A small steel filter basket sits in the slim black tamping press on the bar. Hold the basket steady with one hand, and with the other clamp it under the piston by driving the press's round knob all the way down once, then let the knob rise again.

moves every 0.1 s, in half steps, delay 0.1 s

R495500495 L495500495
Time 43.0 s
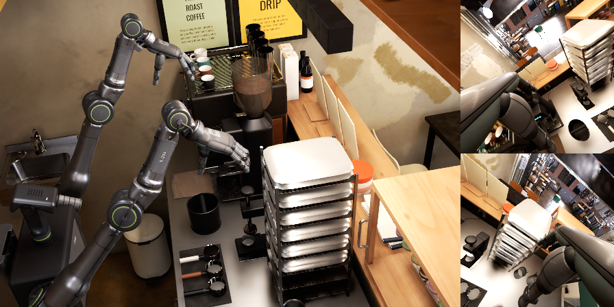C535 R472735577500600500599500516114t518487647i525624648m505625649r485625645l467623622e398745547 L428715690500600500401500484114t518513647i525376648m505376649r485375645l467377622e356728670

R495496495e500496500 L496496496e508500501
R494486497e502488500 L496488496e506490501
R494474497e504476500 L496472498e506474501
R494458497e494452501 L495456495e512466503
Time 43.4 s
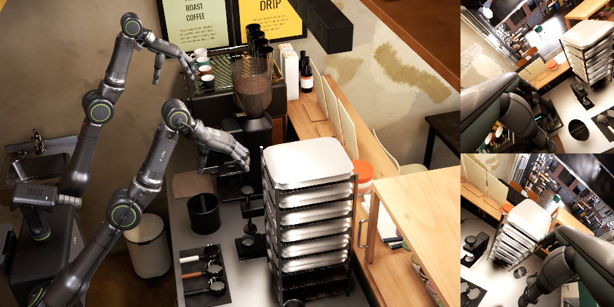C535 R472734577500600500599500516114t518487647i525624648m505625649r485625645l467623622e398744547 L428714690500600500401500484114t518513647i525376648m505376649r485375645l467377622e356727670

R495442495e469424504 L494442497e516460504
R495434495e461412504 L494434497e514454504
R495434495e473422503 L494434497e508450501
R494438497e492438501 L495436495e504448500
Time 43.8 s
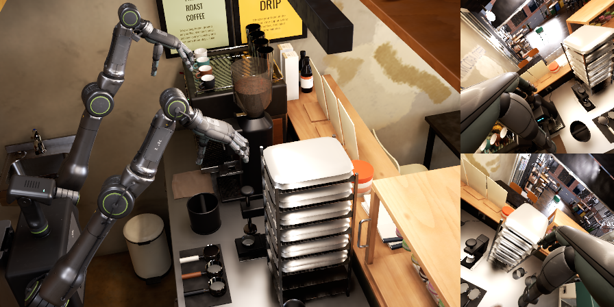C535 R472722577500600500599500516114t518487647i525624648m505625649r485625645l467623622e393729547 L428702690501600501401501484114t518513647i525376648m505376649r485375645l467377622e357717671

R496440496e500446500 L498438496e504448500
R498446496e506450501 L500442496e506448501
R498444496e504448500 L500442496e504448500
R496444498e506450501 L498442498e506448501
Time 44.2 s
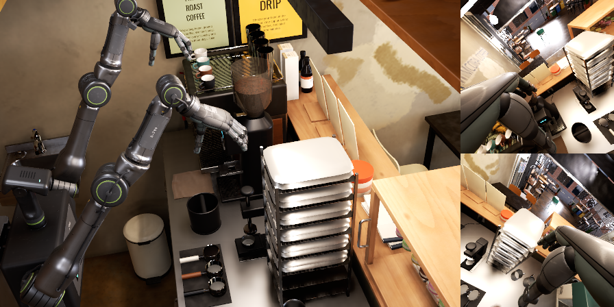C535 R472712577500600500599500516114t518487647i525624648m505625649r485625645l467623622e392719547 L428692690501600501401501484114t518513647i525376648m505376649r485375645l467377622e357707671

R494442497e504448500 L496440498e504448500
R494444497e506450501 L494442497e506448501
R495452495e526468499 L494448497e506448501
R496466496e545494497 L496462496e498452498
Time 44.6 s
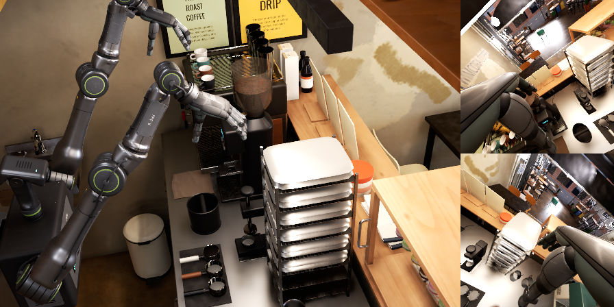C535 R472703577500600500599500516114t518487647i525624648m505625649r485625645l467623622e392711547 L428684690501600500401501484114t518513647i525376648m505376649r485375645l467377622e357700671

R496484496e539506496 L498480496e496470496
hold
R495502495
hold
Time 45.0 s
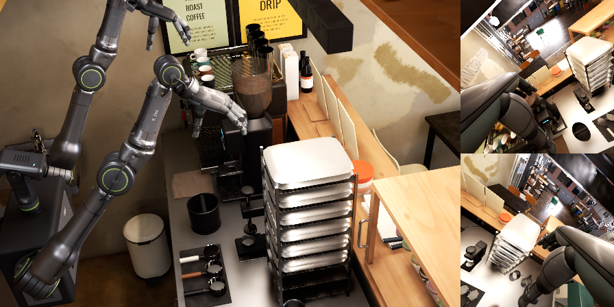C535 R473700577500600500599500516114t518487647i525624648m505625649r485625645l467623622e399711547 L428680690499600500401500484114t518513647i525376648m505376649r485375645l467377622e356693670

hold
hold
hold
Lm500501500
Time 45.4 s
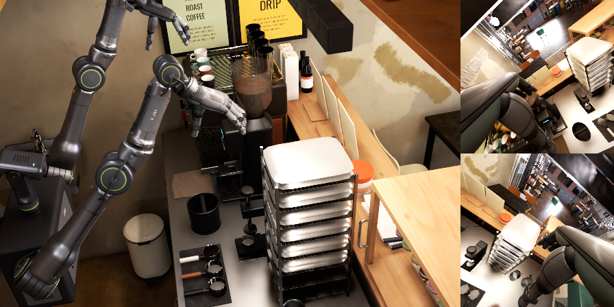C535 R472700577500600500599500516114t518487647i525624648m505625649r485625645l467623622e398710547 L428680690500600500401500484114t518513647i525376648m505376649r485375645l467377622e356693670

Li498500500m500514501r500508501l500501501
Li496500500m500551484r500538497l502521507
Li494500500m502567456r502572468l506557500
Li495500499m503552447r503563443l508573469
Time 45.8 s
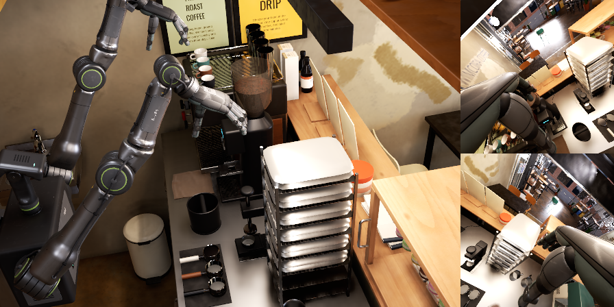C535 R473700577500600500599500516114t518487647i525624648m505625649r485625645l467623622e398710547 L428680690500600500401500484094t518513647i521376648m505427632r485418639l469403630e356693670

Lm502521461r502535445l505550446
Lr501507470l502517453
Lm500501492l500499477
Lm500500495r501500497l501500496
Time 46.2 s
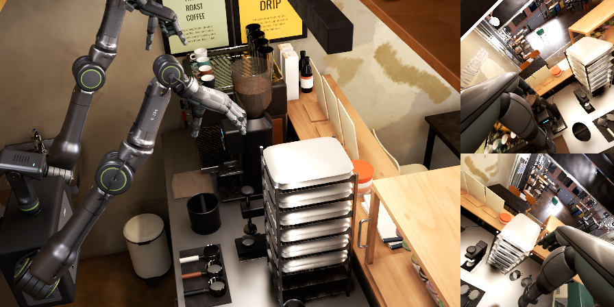C535 R472700577500600500599500516114t518487647i525624648m505625649r485625645l467623622e398710547 L428680690500600500401500484081t518513647i518381649m507448593r488453585l474453576e356693670

Rt504502501i500502499 Lr501499494l501501497
Rt536525502i501512495m500509499r500503499
Rt566560488i504530484m500522496r499514495l497504497 Lr500500497
Rt565592465i505538476m500539486r497524490l493512492
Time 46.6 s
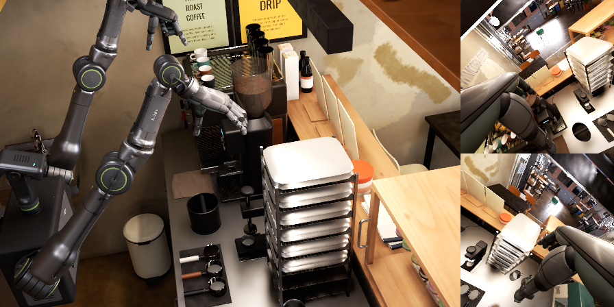C535 R472700577500600500599500516112t540500650i526629646m505630649r485627644l467623622e398710547 L428680690500600500401500484081t518513647i518381649m507448589r489452579l475454572e356693670

Rt524603446i505533474m501545476r495534481l489519484
Rt483581453i503517484r495531478l488521480
Rm500517486r497520484l493512487
Rt482515492i501505494m500506494r499510490
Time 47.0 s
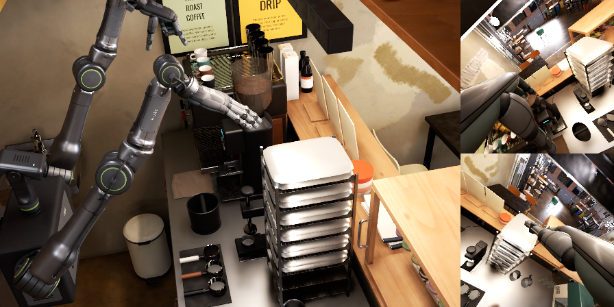C535 R472700577500600500599500516039t579615592i531664623m505679625r480666622l455642607e398710547 L428680690500600500401500484081t518513647i518381649m507448589r488452579l475454572e356693670

Rt492504498i501505494l498504495
Rl499503496 L496502496t500496501i500499500
R497508506500498500500t498501501 L508514497500500502500t500492501i500503500
R500518518500494500500t500501500l499503496 L526530499500498504500t500490501i500506500
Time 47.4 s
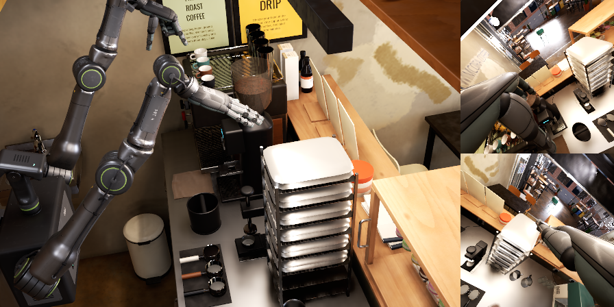C535 R472700577500600500599500516033t566623588i531666622m505683621r479672616l453644604e398710547 L428680690500600500401500484078t518511648i518381649m507448589r488452579l475454572e356693670

R506530533498490500500i500504495l499503496 L548550502497498506500t500489500i500509499e551534508
R511540544498486500500l499503497 L564566503497498508500t500490500i500509500e565544512
R514546552498484500500t499500500l500502497 L576582507495498509500t500493501i500506501m500500499r500500499l500499499e571552512
R513550560498482500500t501500500i501504495 L580590507495496511500t499500500i500501500r499500500e575558515
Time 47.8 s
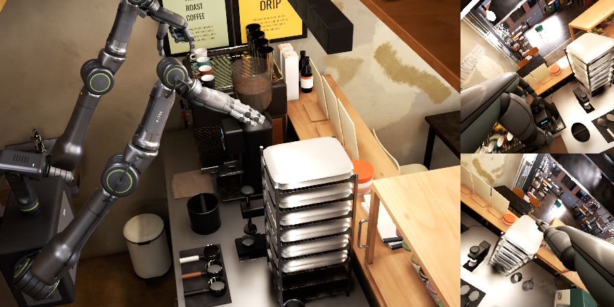C535 R474705583500600499598500522033t566624588i531666621m505683621r479672616l452646602e401714549 L437689690496600499402496483059t518497648i518392649m507448589r488452579l475454572e363697671

R510554566496480498500t500499500 L580596507495496509500t500498500i500501500e573560515
R508556569496480498500t501500500l500499500 L578598507495496509500t500490500i500509500m500500499r500500499l500500499e567562512
R508560571498478496500l500499501 L576602507495496507500t501472499i501526499m500500496r500500497l501500497e576578519
R510560570498478496500 L574604507495494505500t500502499i500499499m500500501r501500500l501500500e580590523
